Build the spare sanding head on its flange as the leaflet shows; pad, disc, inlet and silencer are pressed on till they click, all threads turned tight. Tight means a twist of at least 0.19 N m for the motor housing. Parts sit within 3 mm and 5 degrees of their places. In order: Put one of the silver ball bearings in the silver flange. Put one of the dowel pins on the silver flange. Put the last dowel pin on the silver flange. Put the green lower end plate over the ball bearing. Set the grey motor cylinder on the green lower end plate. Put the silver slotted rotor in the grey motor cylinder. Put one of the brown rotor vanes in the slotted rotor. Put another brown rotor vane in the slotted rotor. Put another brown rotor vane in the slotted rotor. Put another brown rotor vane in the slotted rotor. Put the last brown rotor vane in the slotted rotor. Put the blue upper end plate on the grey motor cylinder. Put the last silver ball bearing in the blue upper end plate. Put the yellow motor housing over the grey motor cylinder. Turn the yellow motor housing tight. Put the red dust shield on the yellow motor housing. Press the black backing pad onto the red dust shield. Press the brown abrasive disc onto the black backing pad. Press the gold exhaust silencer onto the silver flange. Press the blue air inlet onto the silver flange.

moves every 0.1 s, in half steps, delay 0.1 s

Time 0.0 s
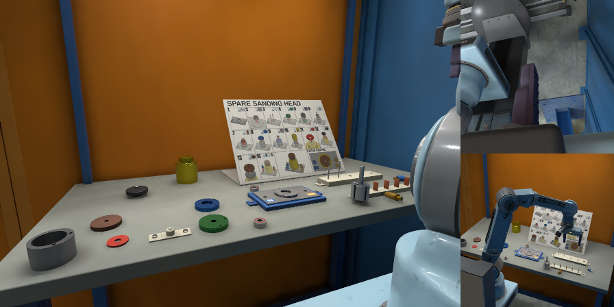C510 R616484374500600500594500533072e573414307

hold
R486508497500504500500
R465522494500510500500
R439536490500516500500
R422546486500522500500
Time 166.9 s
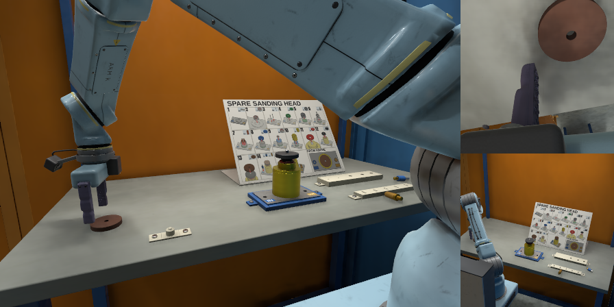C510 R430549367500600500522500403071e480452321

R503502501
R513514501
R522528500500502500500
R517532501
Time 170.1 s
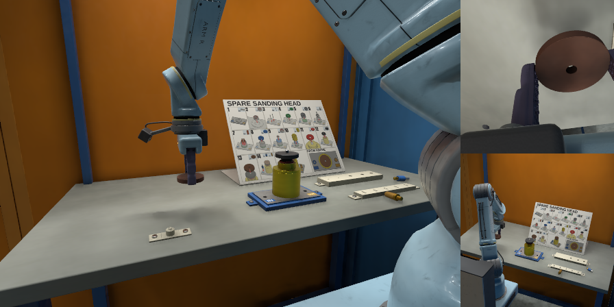C510 R478535379499600500527500404056e508430326

R587468534499496498500
R589466535
R588464533500498500500
R586462533500496500500
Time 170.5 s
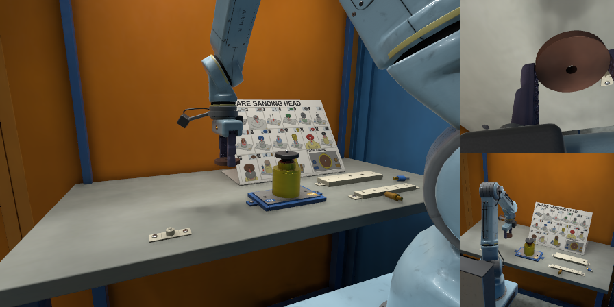C510 R498528387500600500529500404056e520425328

R587458532
R584458531500498500500
R584462531
R579480530502498499500
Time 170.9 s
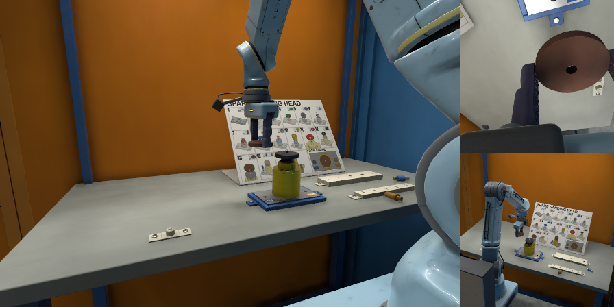C510 R517519394499600500531500405056e531422328

R570504526501496497500
R541524516499498498500
R518534505
R503524501
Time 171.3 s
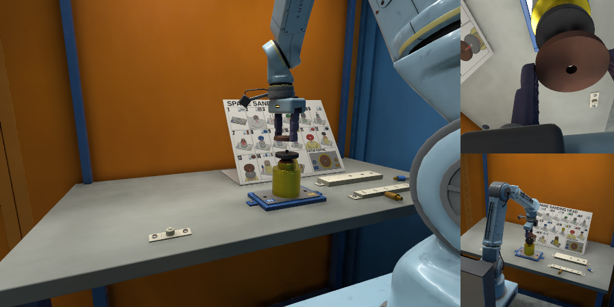C510 R532518399500600500533500406056e535422332

hold
R500500500
hold
hold
R500504500
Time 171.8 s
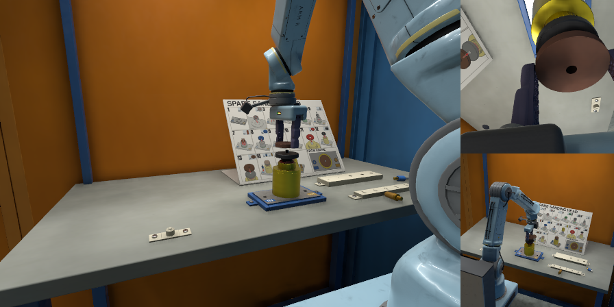C510 R532521399500600500533500406056e534423333

R500510500
R500512500
R500510500
R500508500
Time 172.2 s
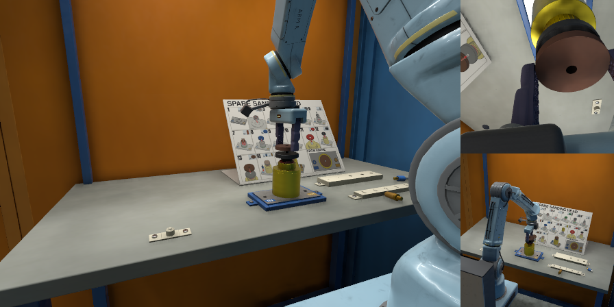C510 R532523399500600500533500406056e534423334

R500508500
hold
hold
hold
R500506500
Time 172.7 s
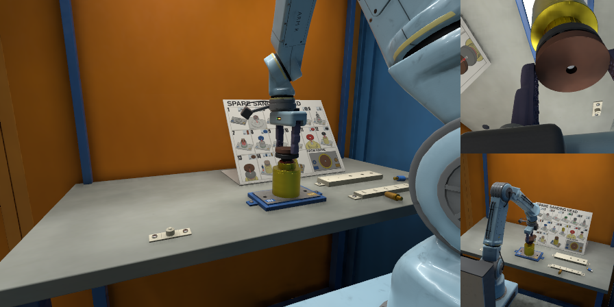C510 R532525399500600500533500406056e534424335

R500512500
R500516500
R500520500
R500522500503500501500
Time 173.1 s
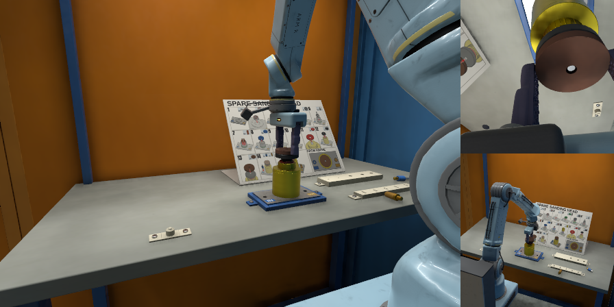C510 R532526399500600499533499406056e534424336

R500518500
R500512500
R500506500
R500500500
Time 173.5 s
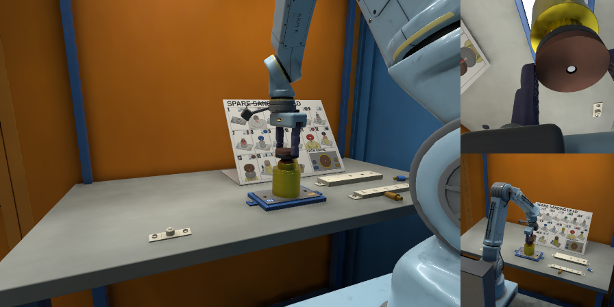C510 R532526399500600500533500406056e534424335

R500494500
hold
hold
hold
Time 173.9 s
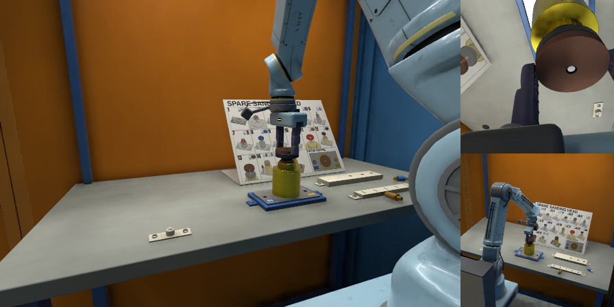C510 R532525399500600501533501406056e534424335

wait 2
R500498500
R500500500500500500511
hold
R500500500
hold
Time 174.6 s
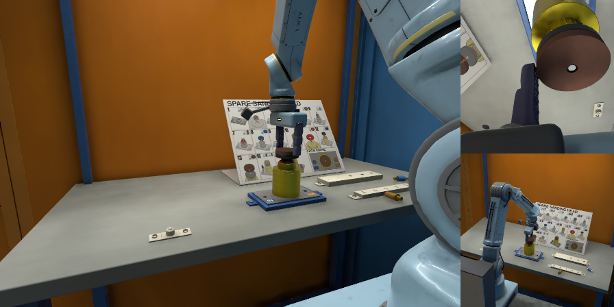C510 R532525399500600501533501406067e534424335

hold
hold
R498496501
R501476502
R506456498500502500500
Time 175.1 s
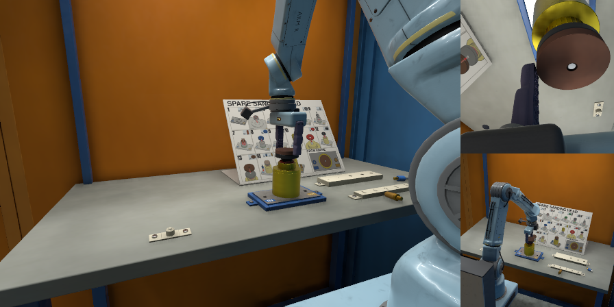C510 R532524400500600501533501406067e534424335

R521458496501510497500
R537474495500524493500
R553508490502538489500
R567536485502548484500
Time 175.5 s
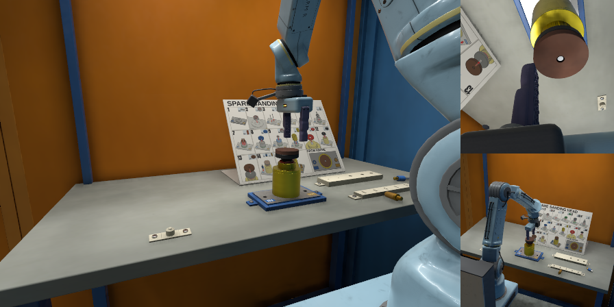C510 R538517399503600501520500402067e536421330

R577550486499552484500
R583552489499552484500
R582546490497552485500
R580540491496554486462
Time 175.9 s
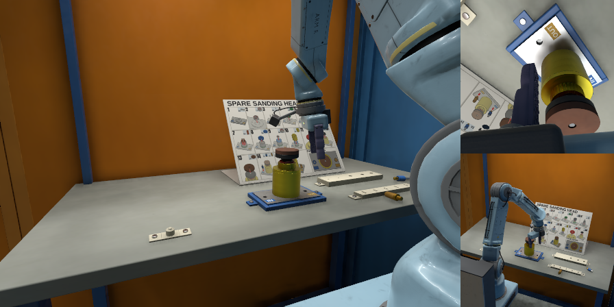C510 R555528396515599497481500402067e533424335

R584536493496554486500
R587532494494552487500
R587530494492554488500
R588530493492554488500e520544564
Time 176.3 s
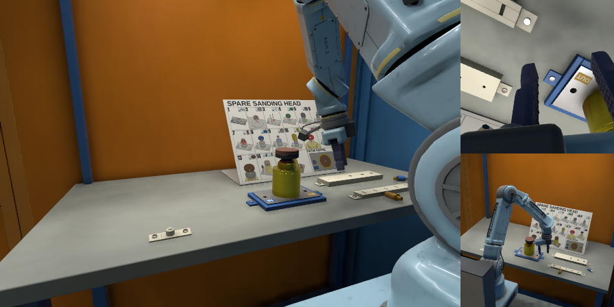C510 R574536394521597485443500418038e531432347

R586528492492554491500
R584528493490552492500
R582530494490548492500
R578530492491544494500
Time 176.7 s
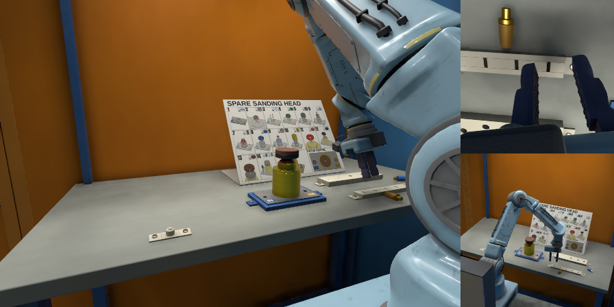C510 R593542393519593470415500448029e537443362

R564528492492538495500
R543524496493532497500
R521514499496520498500
R506504498498506501500
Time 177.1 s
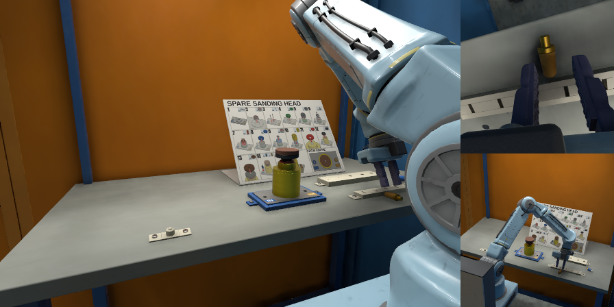C510 R605548392512591460404500473029e545453373

hold
R500500500500500500500
R498502501
R497516502
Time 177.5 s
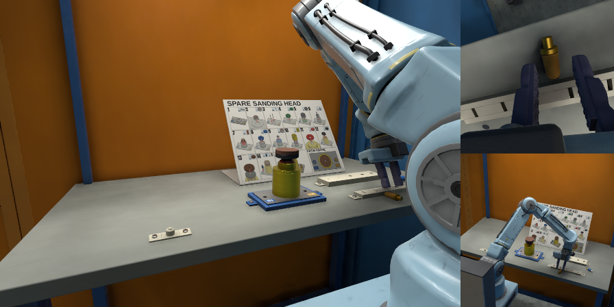C510 R605548392511591459403500474029e546454374

R497530502
R498534501
R498528501
R497518499
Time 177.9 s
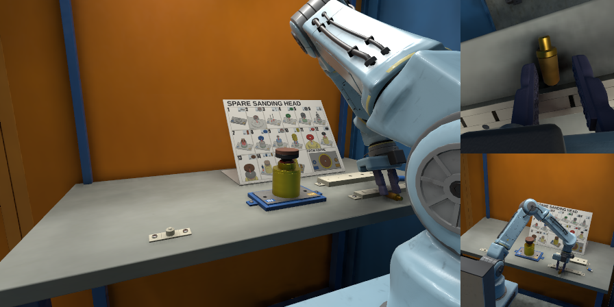C510 R605554392511591459403500474029e546458376

hold
hold
R500500500502500499471
hold
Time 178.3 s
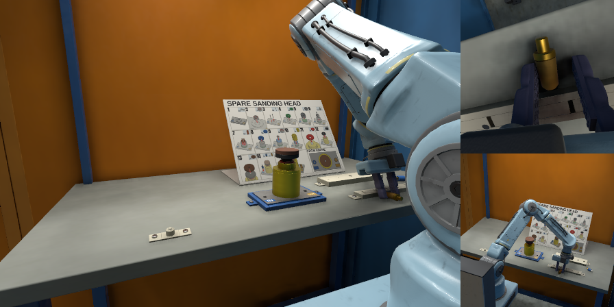C510 R605555392511591460403500474029e546459377

hold
R500500500
hold
hold
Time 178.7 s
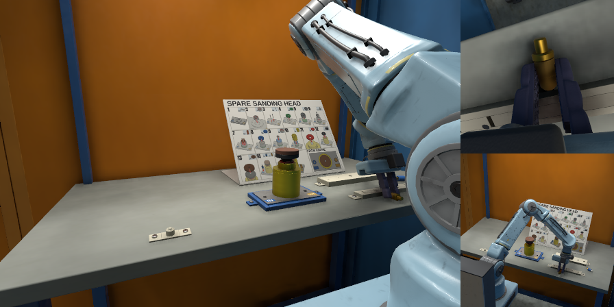C510 R605555392511591460403501474015e546459377

hold
hold
R496474500
R491448501501498502500
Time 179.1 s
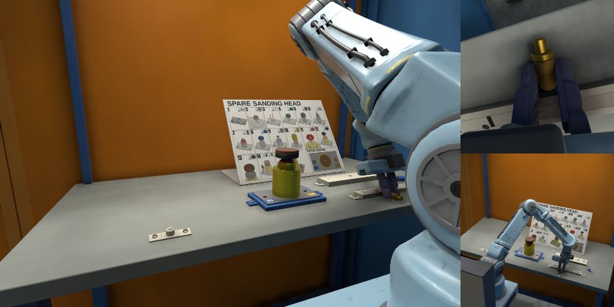C510 R604555392511591460403501474015e546459377

R482450502510486505500
R474468505522474508500
R463484509533460514500
R455494512540448522500
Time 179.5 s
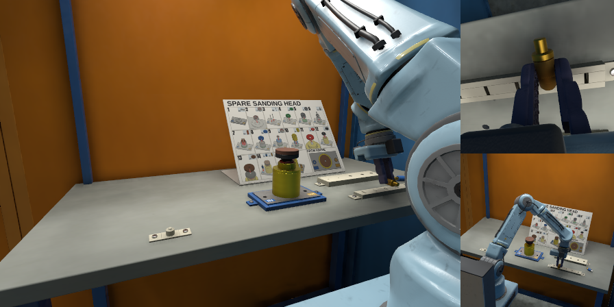C510 R600546393512596473408500460015e544448369

R453500512542446528500
R448500512541444533500
R444498513533442536500
R438496511529442538500
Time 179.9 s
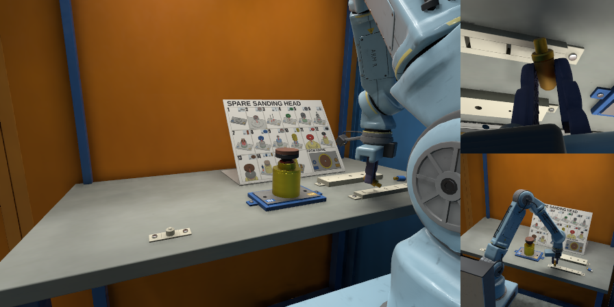C510 R589545395495600505433500426015e556433354

R434494512525440543500
R431490511520440546500
R428488513514440548500
R424486511508440549500
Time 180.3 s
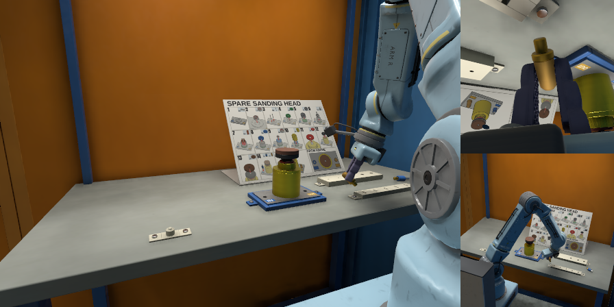C510 R574544398459590512473500404015e573431348

R429488508503442548500
R432490506498440549500
R442492502492440550500
R450496499487442549500
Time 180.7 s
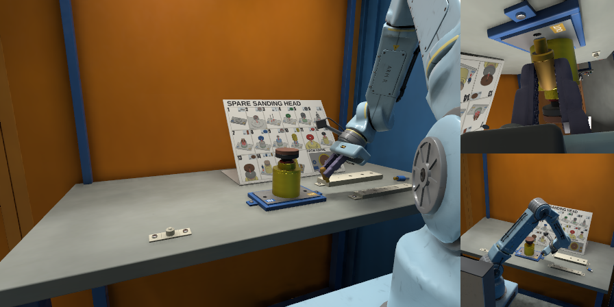C510 R558541399430570487518500402015e583439355

R453502497482442545500e542590565
R456508498480448539500
R468518499482464528500
R482526498489480516500
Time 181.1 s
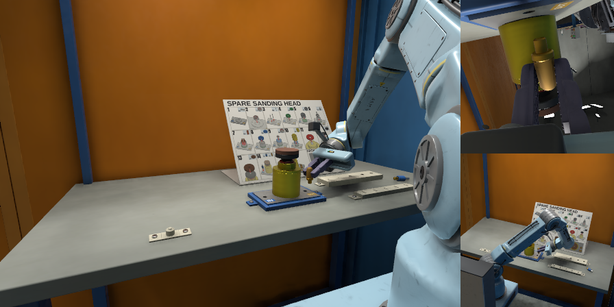C510 R548541399424542450556500417015e591457369

R493518497495490508500
hold
hold
R500500500
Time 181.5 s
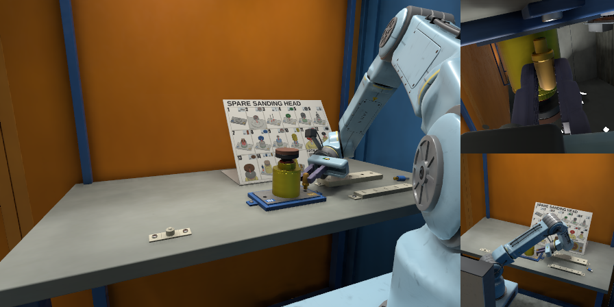C510 R547544399426536443561501421015e592465373

hold
R500504500
R500506500497500499500
R500508500
R500508500500500500500
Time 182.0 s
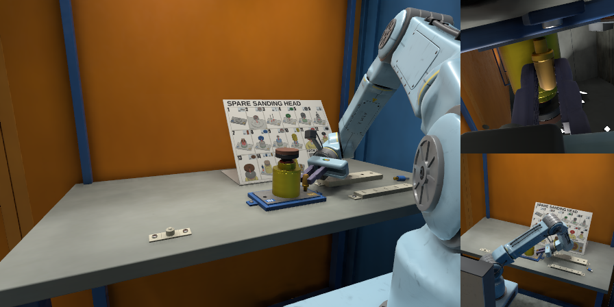C510 R547545399426536443561500421015e592466374

R501508502
R501508502
R500508500
R500506500
